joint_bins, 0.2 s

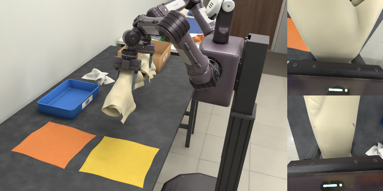R joints 139 18 -116 104 -70 42 71, 437 -49 222, 0 0 -100, 98 21 0, 64. L joints 158 35 -138 118 -84 38 65, 405 273 244, 0 26 -97, -99 -13 -3, 67. Torso joints 635. Base. Camera -84 1453 845, 28 -85 -45, -94 -35 6

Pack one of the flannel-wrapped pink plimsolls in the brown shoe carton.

128 128 128 128 128 128 128 127 128 128 128 128 128 128 128 132 128 130 122 128
